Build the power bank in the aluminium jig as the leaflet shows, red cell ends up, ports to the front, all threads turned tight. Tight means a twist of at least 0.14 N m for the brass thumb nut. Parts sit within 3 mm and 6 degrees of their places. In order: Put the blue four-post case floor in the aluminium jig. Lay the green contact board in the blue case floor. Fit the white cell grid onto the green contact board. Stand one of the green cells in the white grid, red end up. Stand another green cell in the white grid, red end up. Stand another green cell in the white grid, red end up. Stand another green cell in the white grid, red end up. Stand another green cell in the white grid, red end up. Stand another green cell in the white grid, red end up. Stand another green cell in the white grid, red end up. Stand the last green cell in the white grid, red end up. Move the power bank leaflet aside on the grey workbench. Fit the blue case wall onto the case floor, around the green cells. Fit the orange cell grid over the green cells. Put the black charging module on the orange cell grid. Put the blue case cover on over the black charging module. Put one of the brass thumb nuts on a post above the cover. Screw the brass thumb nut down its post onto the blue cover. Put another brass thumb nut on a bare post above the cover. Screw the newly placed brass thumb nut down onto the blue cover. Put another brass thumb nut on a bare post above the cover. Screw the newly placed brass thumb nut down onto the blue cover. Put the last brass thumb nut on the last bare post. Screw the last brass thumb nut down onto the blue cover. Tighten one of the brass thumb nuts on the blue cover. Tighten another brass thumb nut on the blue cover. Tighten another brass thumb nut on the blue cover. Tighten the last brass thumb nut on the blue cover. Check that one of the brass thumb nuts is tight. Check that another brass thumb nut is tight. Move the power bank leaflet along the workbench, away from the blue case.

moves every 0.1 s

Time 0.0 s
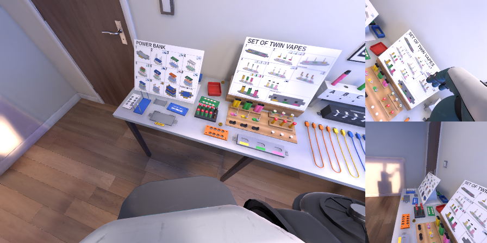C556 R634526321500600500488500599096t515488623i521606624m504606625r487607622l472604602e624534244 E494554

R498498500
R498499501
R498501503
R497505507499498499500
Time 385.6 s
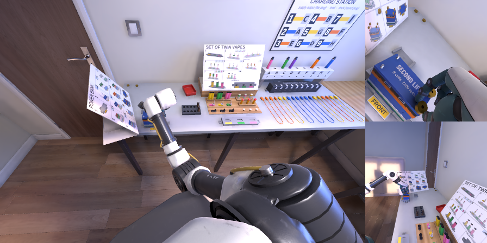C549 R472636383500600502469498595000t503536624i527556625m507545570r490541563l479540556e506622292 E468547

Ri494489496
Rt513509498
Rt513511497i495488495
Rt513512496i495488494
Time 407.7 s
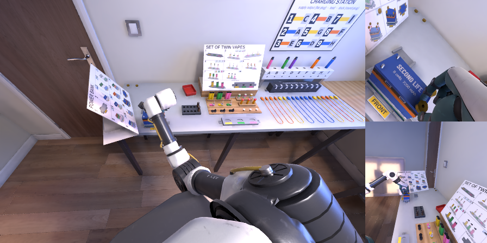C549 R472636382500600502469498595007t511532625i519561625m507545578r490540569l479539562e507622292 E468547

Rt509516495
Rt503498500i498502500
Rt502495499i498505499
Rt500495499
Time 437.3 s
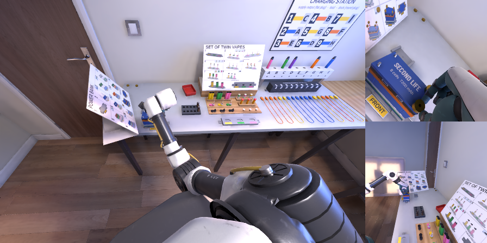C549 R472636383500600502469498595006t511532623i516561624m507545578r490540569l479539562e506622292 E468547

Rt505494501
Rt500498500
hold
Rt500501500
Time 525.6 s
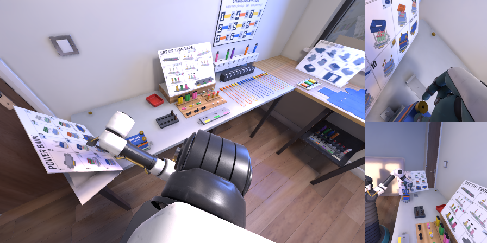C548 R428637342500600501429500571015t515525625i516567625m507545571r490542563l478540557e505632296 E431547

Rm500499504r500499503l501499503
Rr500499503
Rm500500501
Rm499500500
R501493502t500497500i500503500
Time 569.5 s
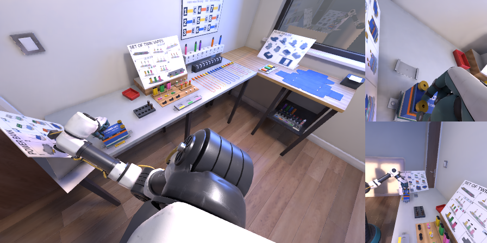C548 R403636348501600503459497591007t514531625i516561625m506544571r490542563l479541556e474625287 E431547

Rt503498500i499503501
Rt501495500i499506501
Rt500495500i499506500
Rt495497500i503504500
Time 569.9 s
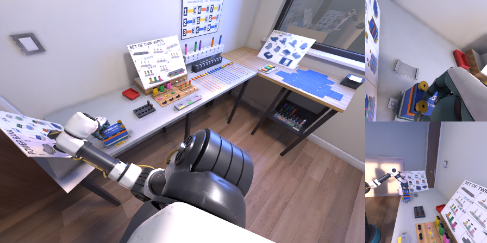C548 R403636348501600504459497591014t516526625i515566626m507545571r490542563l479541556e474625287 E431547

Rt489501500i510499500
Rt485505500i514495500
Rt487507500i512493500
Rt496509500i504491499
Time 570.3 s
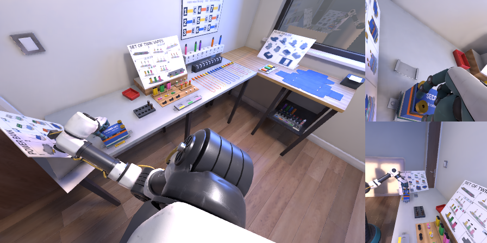C548 R403636348501600503459497591008t500531625i530562626m506544571r490542563l479541556e474625287 E431547

Rt506513499i497488497
Rt512515497i493485495
Rt513509499i494489497
Rt512508499i494490497
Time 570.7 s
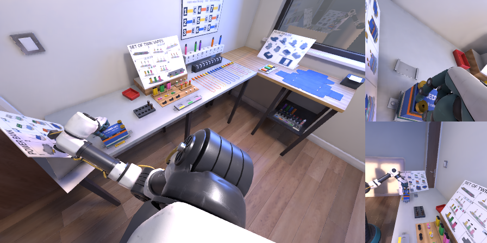C548 R403636348501600504459497591000t504536625i527556625m506544571r490542563l479541556e474625287 E431547

Rt512508498i494491496
Rt512510497
Rt513511496i495490494
Rt513512496i495489495
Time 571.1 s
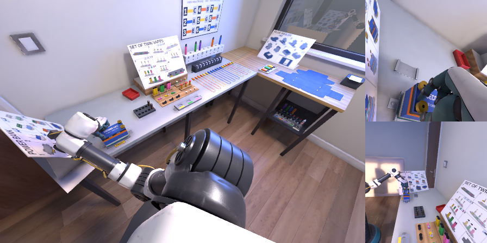C548 R403636348501600503459497591004t507533625i523559625m506544571r490542563l479541556e474625287 E431547

Rt513513495i495488495
Rt511515495i496487495
hold
Rt503499500i497502500
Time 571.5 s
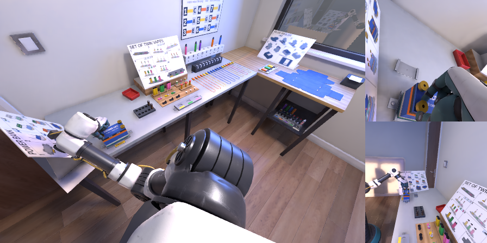C548 R403636348501600503459497591007t515531625i516561625m506544571r490542563l479541556e474625287 E431547

Rt502496499i499505500
Rt502495499i499506500
Rt498496500i501504500
Rt491499500i507501500
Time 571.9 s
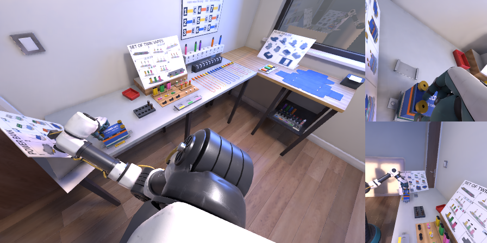C548 R403636348501600504459497591015t515526624i516567625m507545571r490542563l479541556e474625287 E431547

Rt486504500i513497500
Rt486507500i514493500
Rt492509500i508492500
Rt501511500i499490499
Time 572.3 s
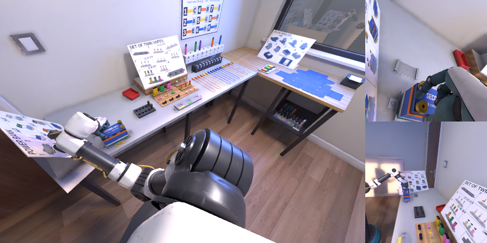C548 R403636348501600503459497591004t500533624i530559625m506544571r490542563l479541556e474625287 E431547

Rt510514498i493486496
Rt512514498i492486495
Rt513508499i495490496
Ri495490496
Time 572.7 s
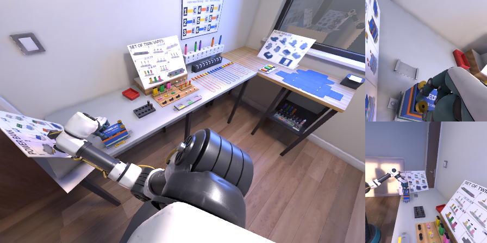C548 R403636348501600504459497591000t504536625i526557625m506545571r490542563l479541556e474625287 E431547

Rt513509498i495490496
Rt513510497i494490495
Rt513511496
Rt513513495i495488495
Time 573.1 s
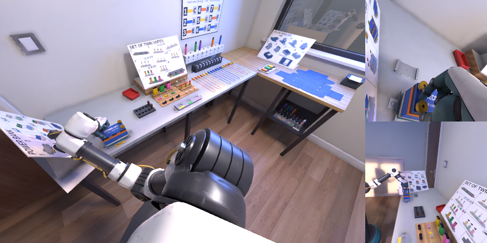C548 R403636348501600503459497591005t508532625i521560625m506545571r490542563l479541556e474625287 E431547

Rt512514495
hold
Rt509516495i500486495
Rt503498500i498504500
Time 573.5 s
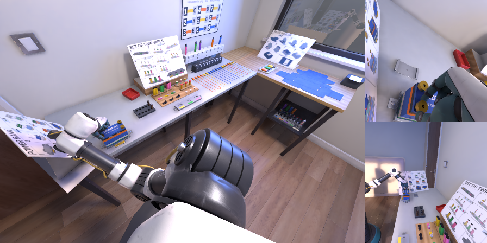C548 R403636348501600503459497591007t515531625i517561626m506545571r490542563l479541556e474625287 E431547

Rt502495500i498506500
Rt500495500
Rt494497500i504503500
Rt488502500i511499500
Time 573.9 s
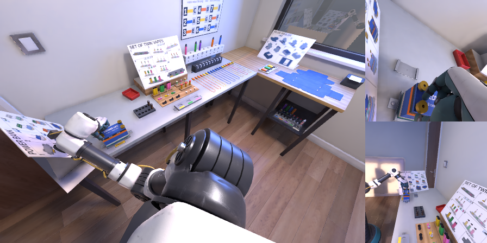C548 R403636348501600503459497591015t513526625i518566626m507545571r490542563l479541556e474625287 E431547

Rt485506500i514495500
Rt489508500i511493500
Rt498510499i503491499
Rt507513499i495487497
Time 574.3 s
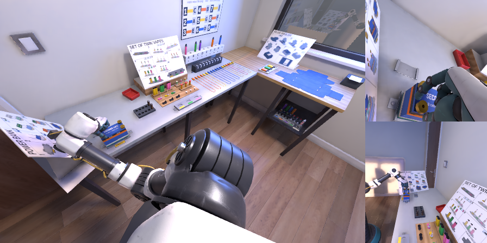C548 R403636348501600503459497591001t501535625i530558625m506545571r490542563l479541556e474625287 E431547

Rt512515498i492485495
Rt513508499i494490496
Rt512508498
Rt512509498i495490496
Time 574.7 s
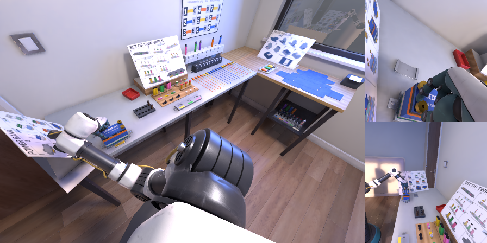C548 R403636348501600504459497591000t505535625i526557625m506545571r490542563l479541556e474625287 E431547

Rt512510497i494490495
Rt513511496i494490495
Ri494489495
Rt512514495
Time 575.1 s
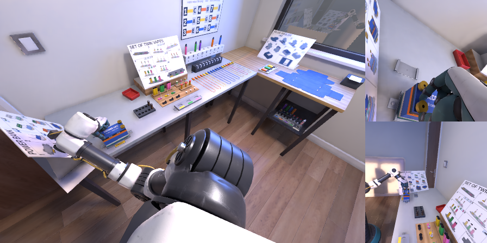C548 R403636348501600503459497591005t509532625i521560625m506544571r490542563l479541556e474625287 E431547

Rt511515495i497487495
hold
Rt504499499i498502500
Rt502496499i499505500
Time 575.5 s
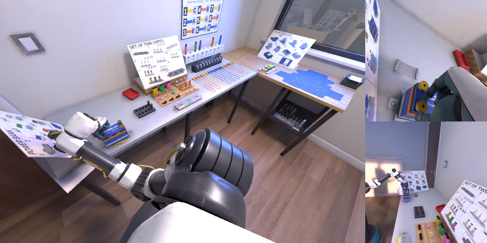C548 R403636348501600503459497591008t516530625i516561625m507545571r490542563l479541556e474625287 E431547

Rt501495500i499506500
Rt496496500i502504500
Rt490500500i508501500
Rt485505500i513496500
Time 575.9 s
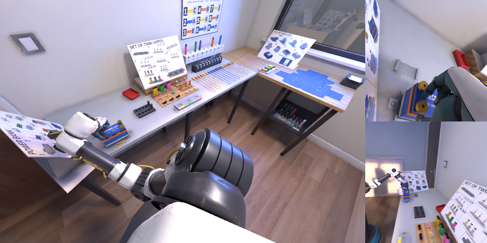C548 R403636348501600504459497591014t510526624i521566625m506544571r490542563l479541556e474625287 E431547

Rt486507500i513493500
Rt494509500i506492500
Rt504512499i498489498
Rt511515498i493485496
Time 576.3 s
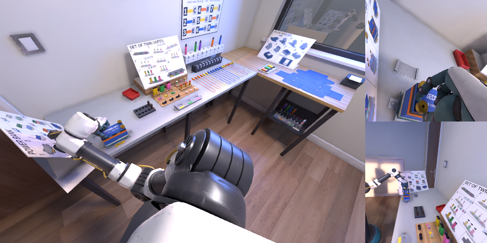C548 R403636348501600503459497591000t502536624i528557625m506544571r490542563l479541556e474625287 E431547

Rt513509499
Rt512508499i494490496
Rt512508499
Rt512509497i494490495
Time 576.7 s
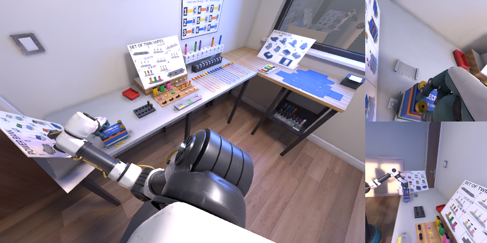C548 R403636348501600504459497591001t505535625i525557625m506544571r490542563l479541556e474625287 E431547

Rt513511497i495490495
Rt513512496i495489495
Rt513513495i495488495
Rt512514495i496487495
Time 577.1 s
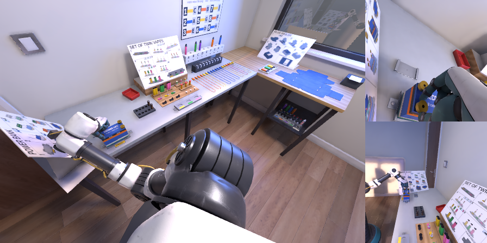C548 R403636348501600503459497591006t511531625i519560625m506544571r490542563l479541556e474625287 E431547

hold
Rt504499500i497502500
Rt503497500i498504500
Rt502495500i498506500
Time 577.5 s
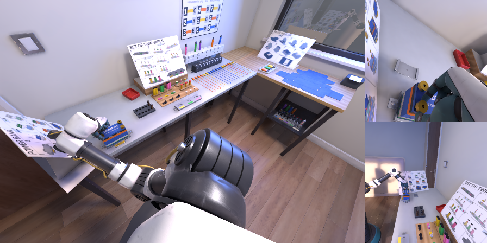C548 R403636348501600503459497591010t515529625i515563625m507545571r490542563l479541556e474625287 E431547

Rt499496500i500505500
Rt492498500i506502500
Rt487503500i512497500
Rt485507500i514494500
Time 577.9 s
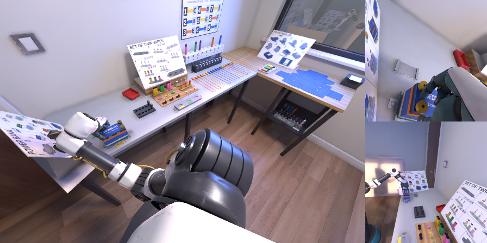C548 R403636348501600503459497591014t509526625i521566626m506544571r490542563l479541556e474625287 E431547

Rt491508500i509493500
Rt500511499i501491498
Rt509514498i495486496
Rt512515497i493485495
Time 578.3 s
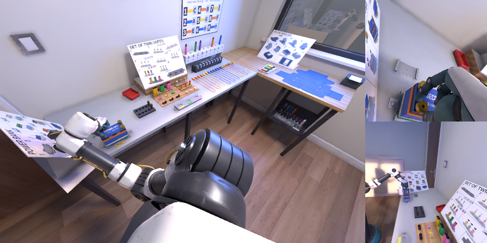C548 R403636348501600503459497591000t503537624i528556624m506544571r490542563l479541556e474625287 E431547

Rt512508499i494490497
hold
Rt512508498i494491496
Rt513510497
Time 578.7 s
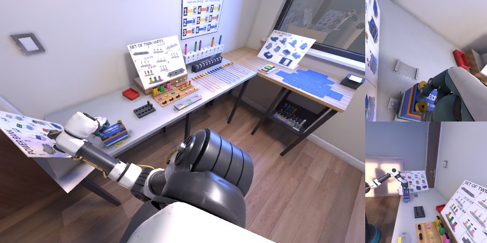C548 R403636348501600504459497591002t505534625i525558625m506544571r490542563l479541556e474625287 E431547

Rt513511496i494490495
Rt513512496i495489495
Rt512514495i495488495
Rt511515495
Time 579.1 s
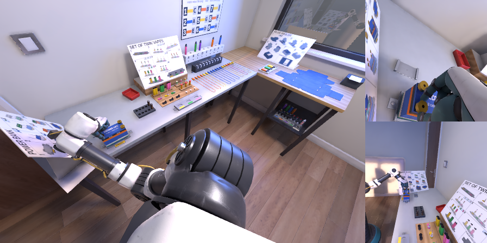C548 R403636348501600504459497591007t511531625i518560625m506544571r490542563l479541556e474625287 E431547

hold
Rt503498499i498503500
Rt502495499i499506500
Rt500495500i499506500
